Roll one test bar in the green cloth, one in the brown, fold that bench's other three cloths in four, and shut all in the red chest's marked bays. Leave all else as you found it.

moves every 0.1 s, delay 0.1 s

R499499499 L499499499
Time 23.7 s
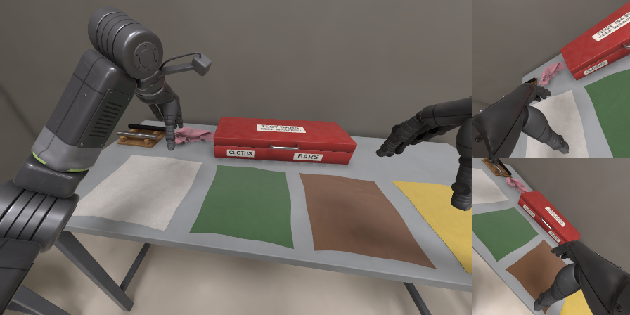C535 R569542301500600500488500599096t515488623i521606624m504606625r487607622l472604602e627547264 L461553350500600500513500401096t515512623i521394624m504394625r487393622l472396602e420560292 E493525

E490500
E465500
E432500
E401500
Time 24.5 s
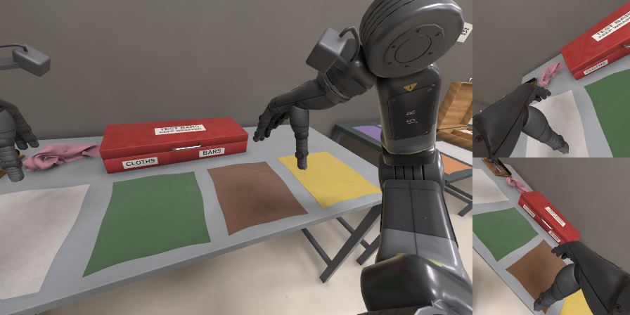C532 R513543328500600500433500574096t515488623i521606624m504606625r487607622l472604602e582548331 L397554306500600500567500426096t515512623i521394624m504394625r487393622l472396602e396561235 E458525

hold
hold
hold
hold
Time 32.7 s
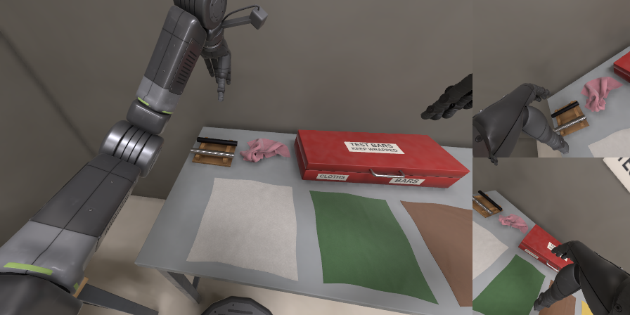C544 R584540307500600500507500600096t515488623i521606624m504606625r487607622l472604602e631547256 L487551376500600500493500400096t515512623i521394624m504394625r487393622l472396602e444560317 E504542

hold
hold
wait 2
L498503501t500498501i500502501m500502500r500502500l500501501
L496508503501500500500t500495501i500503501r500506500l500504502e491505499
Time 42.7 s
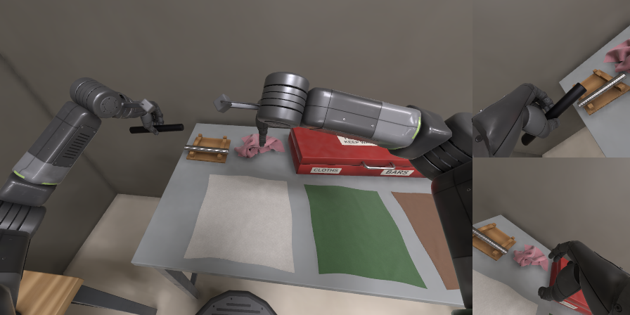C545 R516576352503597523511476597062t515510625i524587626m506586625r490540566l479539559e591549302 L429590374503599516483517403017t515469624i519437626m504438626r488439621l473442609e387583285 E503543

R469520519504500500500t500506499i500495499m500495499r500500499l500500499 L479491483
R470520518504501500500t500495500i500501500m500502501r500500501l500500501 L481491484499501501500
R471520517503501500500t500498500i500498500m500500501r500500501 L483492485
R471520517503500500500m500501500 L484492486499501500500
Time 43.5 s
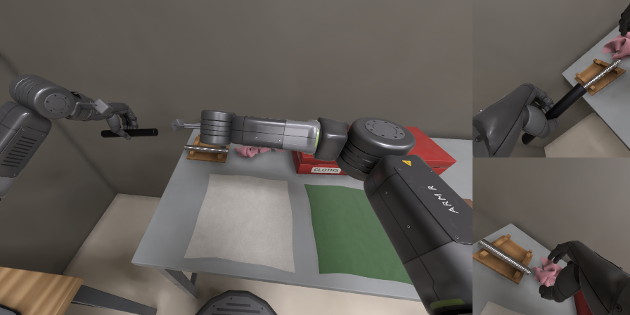C545 R488595369505595531512468594056t515512624i524582626m506582626r490540566l478539559e563556310 L414585362503599513480513403017t515469624i520437626m504437626r487439621l473442609e376577272 E503543

R468525519503500501500t500501500i500499500m500499500r499500500l501500500 L488492488498502500500
R468526519503501501500t500507499i500496499m500496499r500500499l500500499 L489493489498502500500
R472524516503501500500t500499500i500499500m500499500r500500501l500500501 L490494490
R476521514i500499500m500499500 L492494491499502501500
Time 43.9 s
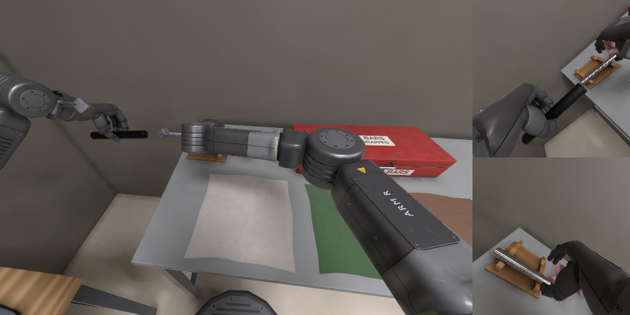C545 R474607378505594535513465593046t515518624i524579625m506579625r490540565l479539559e546561309 L408584358503599510477510403017t515469624i520437626m504437626r487439621l473442609e373575267 E503543

R482516511502500500500t500498500i500499500m500499500 L494495493t501460480m500511495r501507497
R488510507m500499500 L497495495499501500500
R494505504 L499496497
hold
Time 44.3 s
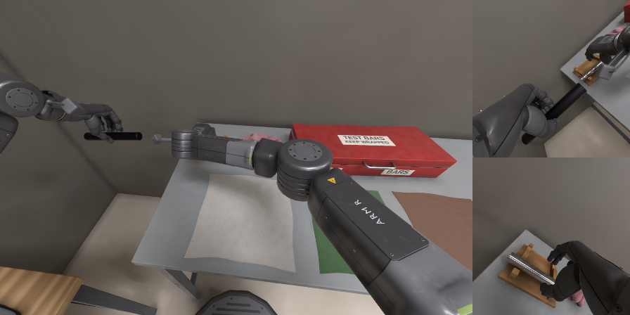C545 R467614382506593537513463592047t515516624i524578625m506578625r490540566l479539560e533566306 L406583355503600509475509403017t515469624i520437626m503437626r488439621l473442609e372573265 E503543

L501496498500500501500
hold
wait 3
R502497498 L502496498
L503496498
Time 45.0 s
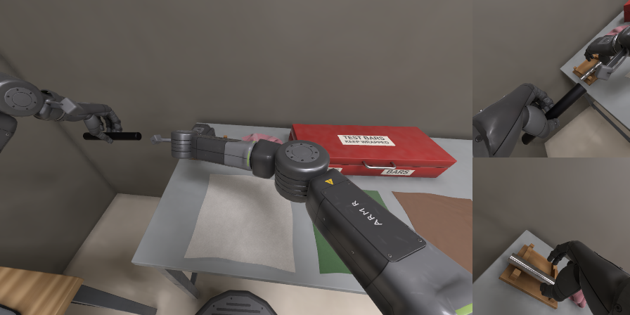C545 R466614383506593537513463592047t515516624i524578625m506578625r490540566l479539560e531566305 L406583355502600508475509403017t515469624i520437626m503437626r488439621l473442609e371573264 E503543

hold
hold
R501498498
R501499498
R502505501t500505500i500498500m500498500r500500499l500500499
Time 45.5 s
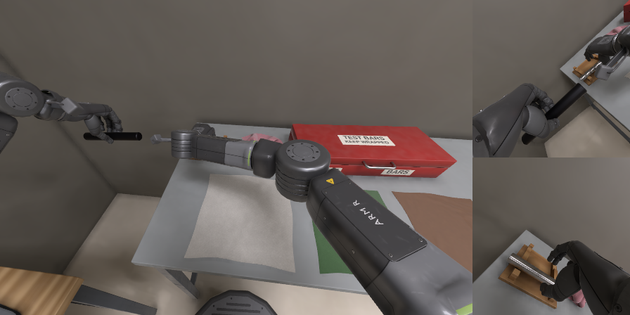C545 R466614383506593537513463592047t515516624i524578625m506578625r490540566l479539560e532566306 L406583355502600508475509403017t515469624i520437626m503437626r488439621l473442609e371573265 E503543

R503512504t500501500r500500499l501500500
R503519508t500504500l501500500
R503523510t500509499i500496500m500496500r500500497l500500498
R503521508t500501500i500499500m500500501r500500501l499500500
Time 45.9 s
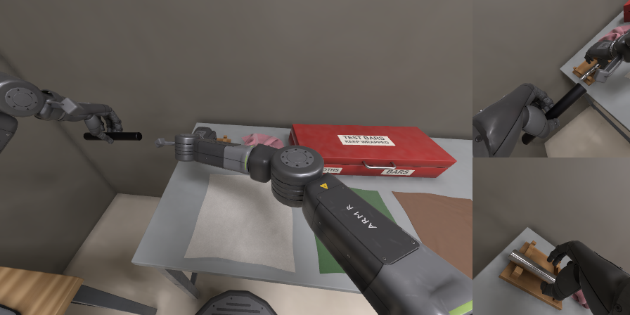C545 R467621386506593537513463592041t515520624i524576625m506576625r490540565l479539559e530569304 L406583355502600508475509403017t515469624i520437626m503437626r488439621l473442609e371573265 E503543

R503514505t500497500l500500501
R502507501m500501500r500500502
Ri500501500
Lt501461480r501508496
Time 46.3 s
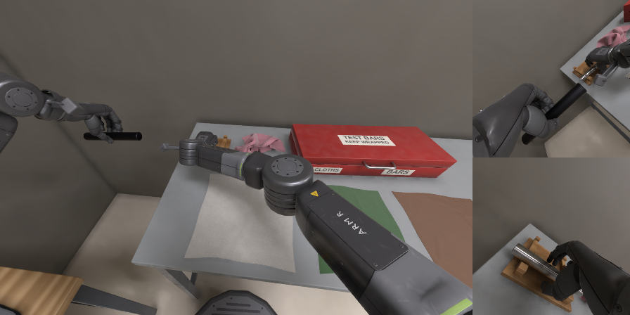C545 R468627388506593537513463592041t515519624i524575625m506575625r490540566l479539560e526573302 L406583355502600508475509403017t515469624i520437626m503437626r488439621l473442609e371573265 E503543

hold
Rt500502500i500498500m500497500
Rt500504500i500496500m500495500 Lr500507497
Ri500496500
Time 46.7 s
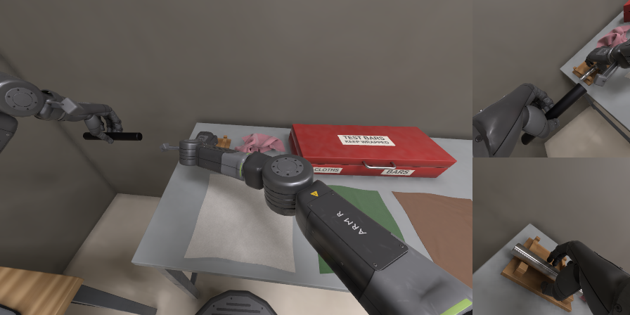C545 R468627388506593537513463592039t515520624i524574625m506573625r490540566l479539560e526573302 L406583355502600508475509403017t515469624i520437626m503438626r488439620l473442609e371573265 E503543

Rt500504500i500496500m500495500
Ri500496500m500495500
Rt500503500i500496500m500495500
Rt500503500i500496500m500495500
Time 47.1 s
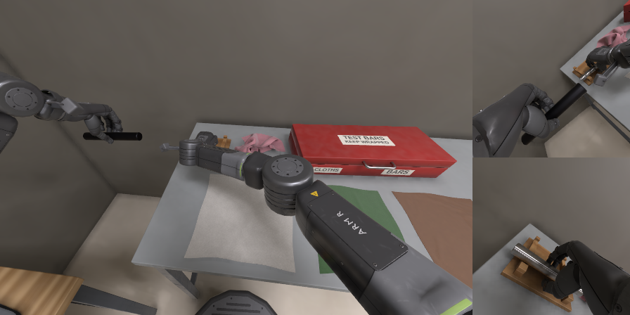C545 R468627388506593537513463592029t515524624i524569625m506567625r490540566l479539560e526573302 L406583355502600508475509403017t515469624i520437626m503438626r487439620l473442609e371573265 E503543

Rt500503500i500496500m500495500
Rt500503500i500496500m500501500
Rt500503500i500496500
R501498498t500503500i500501500
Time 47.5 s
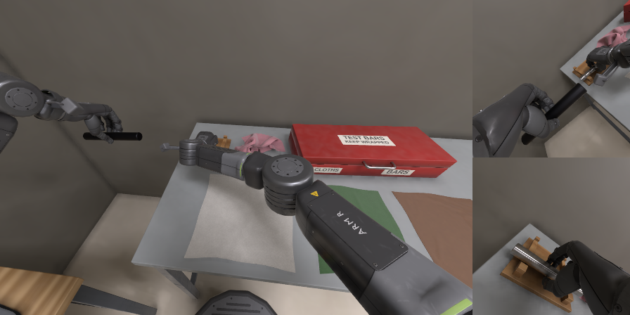C545 R468627388506593537513463592023t515527624i524565625m506566626r490540566l479539560e526573302 L406583355502600508475509403017t515469624i520437626m503438626r487439620l473442609e371573264 E503543

Rt500504501i500501500
hold
Rt500506498i499495499m500496499
Rt502522491i498487496m500488495r500500497l500500498
Rt504536482i497480492m499481491
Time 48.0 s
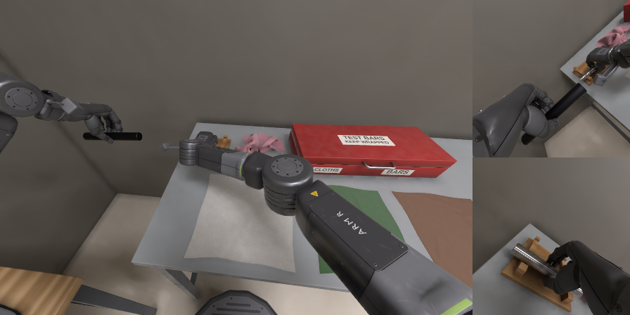C545 R468627388506593537513463592018t515531624i523564625m506565625r490540566l479539559e526573302 L406583355502600508475509403017t515469624i520437626m503438626r487439620l473442609e371573264 E503543

Rt505540479i497478491m499481490r500500497l501500497
Rm499481491r500500497
Rr500500497l501501497
Rr500500497
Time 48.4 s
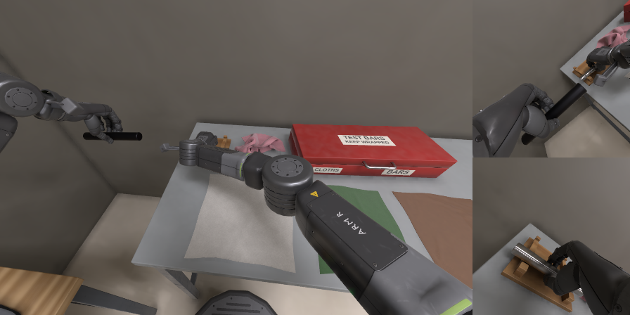C545 R468627388506593537513463592016t515533624i523563625m506564624r490540562l479539556e526573302 L406583355502600508475509403017t515469624i520437626m503438626r487439620l473442609e371573264 E503543

Rr500500497l500500498
Rr500501497l500500498
hold
Rr500501498l500501498
R502495498
hold
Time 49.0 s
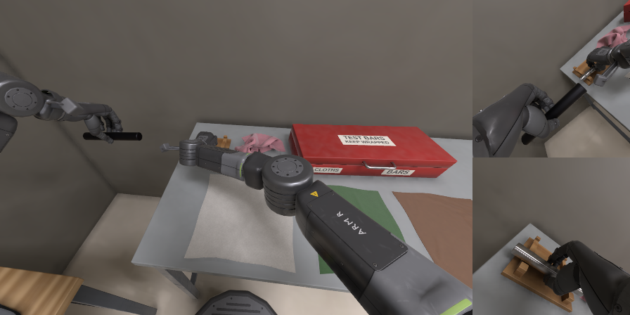C545 R468627388506593537513463592016t515533624i523563625m506564624r490541558l479540553e526573302 L406583355502600508475509403017t515469624i520437626m503438626r487439620l473442609e371573264 E503543

Rr499501499l500501499
hold
hold
R501490497r500502499
R501484496
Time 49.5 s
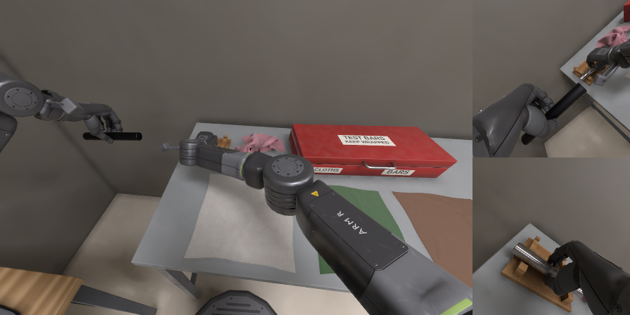C545 R468626388506593537513463592016t515533624i523563625m506563624r490542556l478542551e527572302 L406583355502600508475509403017t515469624i520437626m503438626r487439620l473442609e371573264 E503543

R501479496
R501475495
R500476495
R501481496
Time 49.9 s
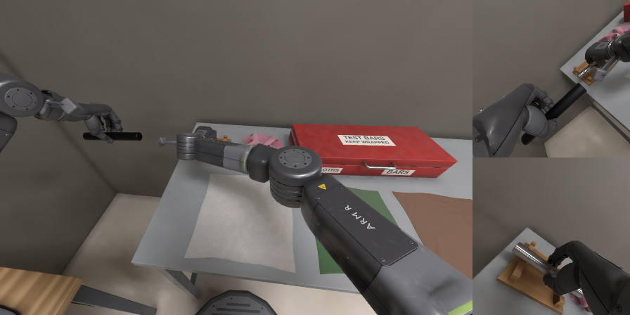C545 R467618387505593537513463592016t515533624i523563625m506563624r490543556l478542551e529569304 L406583355502600508475509403017t515469624i520437626m503438626r487439620l473442609e371573264 E503543

hold
R502494497
hold
R501496498
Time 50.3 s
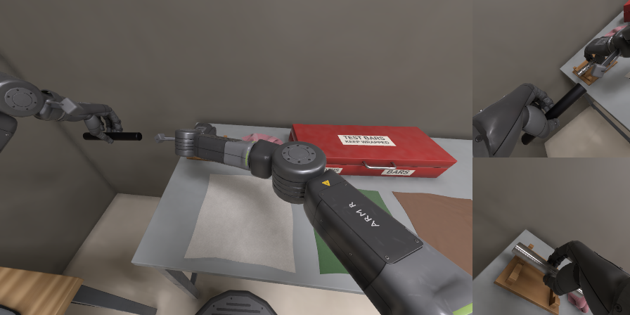C545 R468616386506593537513463592016t515533624i523563625m506563624r490543556l478542551e530566305 L406583355502600508475509403017t515469624i520437626m503438626r487439620l473442609e371573264 E503543

hold
hold
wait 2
R502497498
R501498498
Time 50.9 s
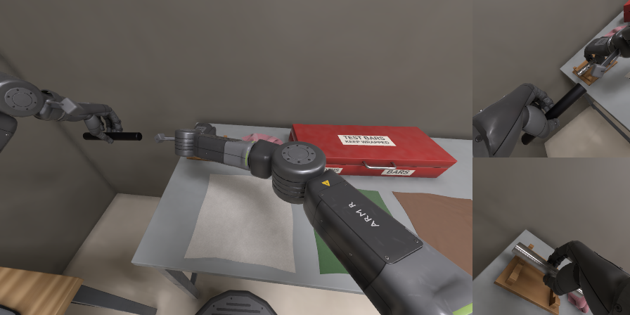C545 R467616386506593537513463592016t515533624i523563625m506563624r490543556l478542551e530566305 L406583355502600508475509403017t515469624i520437626m503438626r487439620l473442609e371573264 E503543

hold
Lt500461481r501508496
hold
Rt504539479
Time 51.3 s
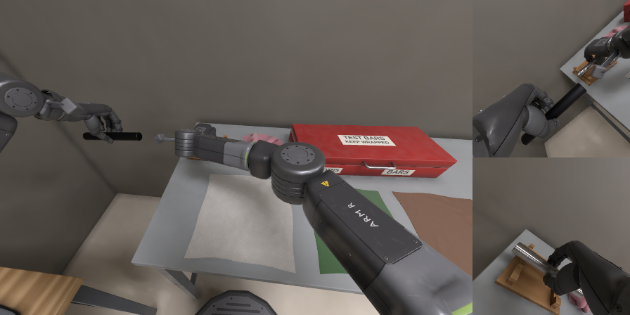C545 R467616386506593537513463592016t515533624i523563625m506563624r490543556l478542551e530567304 L406583355502600508475509403017t515469624i520437626m503438626r487439620l473442609e371573264 E503543

R505492496 L502496498
R511485493499500501500e514497505 L504496499
R518476488497499501500 L507495500
R527469484495498501500 L510495501
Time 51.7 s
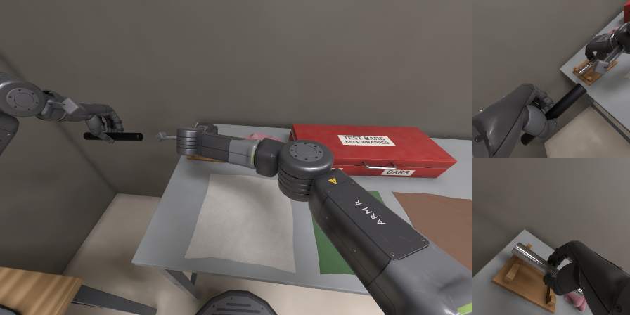C545 R470613385505593536513464592016t515533624i523563625m506563624r490543556l478542551e534566306 L407583355503600508475509403017t515470624i520437626m503438626r487439619l473442609e372573264 E503543

R532466481495498501500 L512495501
R534468480495498501500 L513495501
R534475481495498500500 L514495501
R535483483495499500500 L517498501
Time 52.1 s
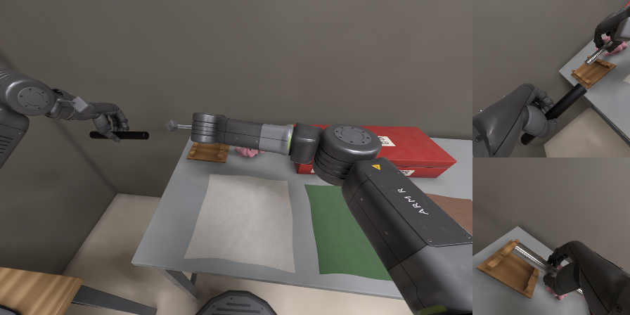C545 R483601377503596529510471595016t515533624i523563625m506563624r490543556l478542551e552559310 L411583357502600508475509403017t515470624i520437626m503438626r487439619l473442609e373574267 E503543

R537488483495499501500 L522499500500499500500
R542489483495499500500 L528500500500498500500
R545490482495499500500e544498492 L533501499501497500500
R547491482495499501500 L537503499501497500500
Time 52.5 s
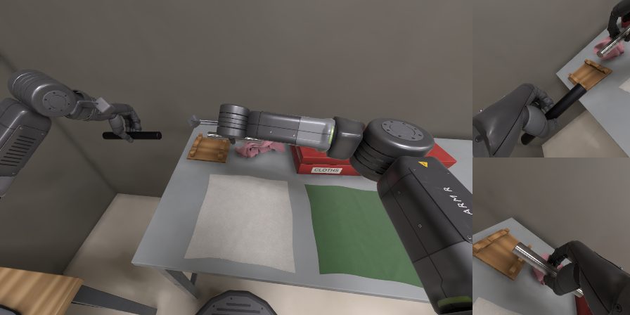C545 R499597370502597523509477597016t515533624i523563625m506563624r490543556l478542551e570556309 L421585357503600508477509403017t515470624i520437626m503438626r487439619l473442609e376577272 E503543

R547491482495499500500 L540503499500497500500
R548491482495499500500 L542503499500497501500
R547492482496499500500 L542504498500497501500
R546493483496499500500 L541505498500497500500
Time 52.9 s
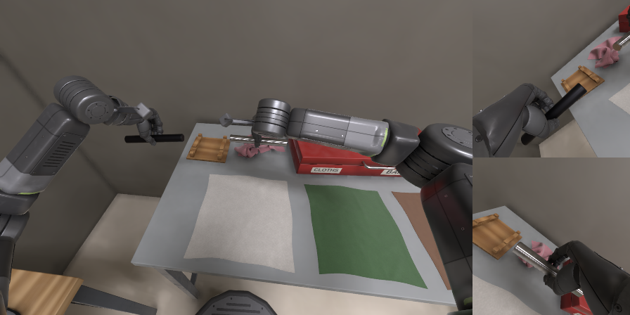C545 R519595363501599516508484598015t515533623i523563625m506563624r490543556l478542551e589555303 L438588358502600509482509402017t515470624i520437626m503438626r487439619l473442609e383581281 E503543

R542493485496499500500 L539505498500497500500
R538493486497499500500t504537480 L536504498500497500500
R534493487497499501500 L533503498500497500500
R529494489 L528502498501498500500
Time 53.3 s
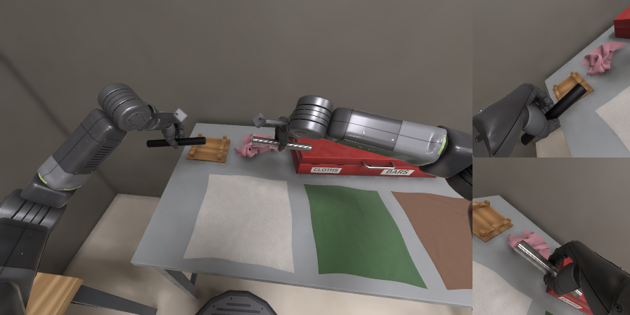C545 R536594357501599512506488599015t515534623i522562625m506563624r490543556l478542551e605554293 L454591358501600508487508401017t515470624i520437626m503438626r487439619l473442609e393585290 E503543

R522495492498500500500 L521500498501498500500
R514496494 L513499498
R507496496 L507498499
hold
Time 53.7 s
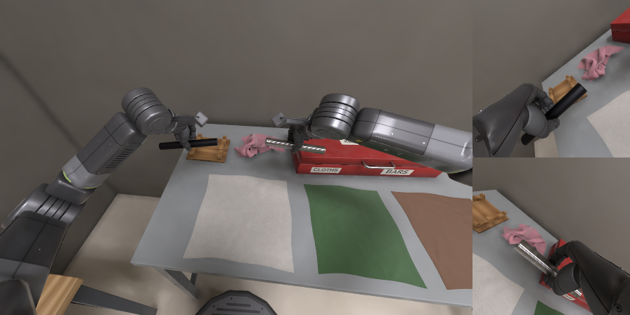C545 R545593354500600509506491599014t515534623i522562625m506564624r490543556l478542551e612554286 L462593358501600509489509401017t515470624i520437626m503438626r487439619l473442609e399587294 E503543

hold
L499497498
hold
hold
hold
